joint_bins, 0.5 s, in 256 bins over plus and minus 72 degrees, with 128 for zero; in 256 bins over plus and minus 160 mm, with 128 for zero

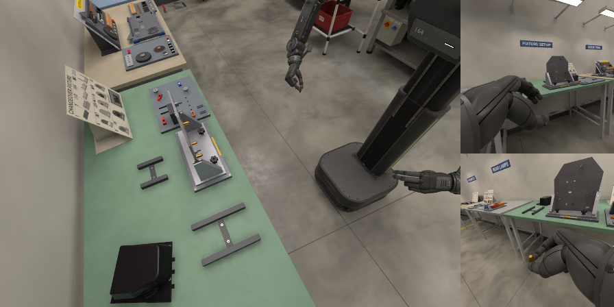R joints 90 63 -137 93 24 27 105, 470 -234 1005, -18 72 -67, 96 26 2, 1, tips 13 29 104, 14 48 105, 6 38 53, -9 36 47, -18 35 43. L joints 71 82 -122 101 56 37 53, 443 315 1032, 30 -73 -62, -89 2 -46, 30, tips 12 -18 104, 20 -61 106, 5 -61 106, -8 -34 55, -18 -33 50. Torso joints 889. Base. Camera 1022 456 1701, -13 -56 -82, -92 36 -11

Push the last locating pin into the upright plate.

128 127 128 127 128 128 128 0 128 128 128 128 128 128 128 128 128 128 128 128 128 128 128 128 128 128 128 128 128 128 96 128 128 128 128 128 128 128 128 128 128 128 128 128 128 128 128 156 115 128
